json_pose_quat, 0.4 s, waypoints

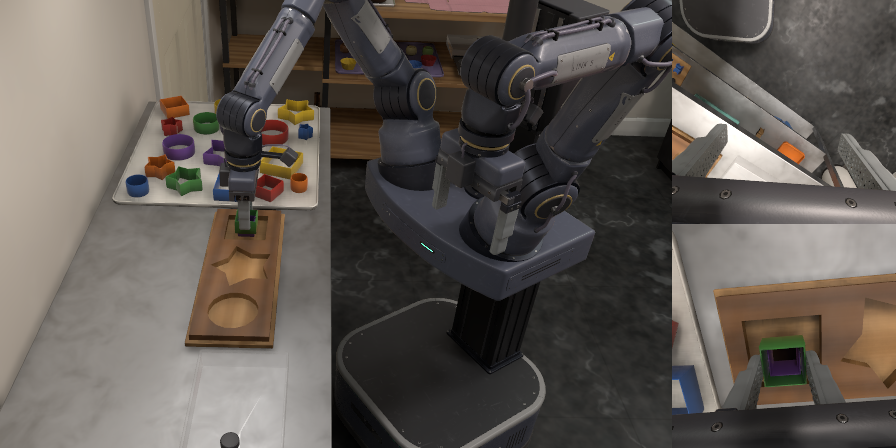R 493 -134 52, 0 0 -100, 53 85 0, 41. L 372 327 291, 0 0 -100, 0 100 0, 110. Base. Camera 953 841 833, -46 -66 -60, -84 54 4
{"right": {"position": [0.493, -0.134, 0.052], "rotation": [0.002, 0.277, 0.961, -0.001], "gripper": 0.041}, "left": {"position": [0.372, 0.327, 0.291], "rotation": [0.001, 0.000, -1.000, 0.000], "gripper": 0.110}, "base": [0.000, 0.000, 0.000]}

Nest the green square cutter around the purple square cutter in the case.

{"right": {"position": [0.493, -0.134, 0.040], "rotation": [0.003, 0.276, 0.961, 0.001], "gripper": 0.035}, "base": [0.000, 0.000, 0.002]}
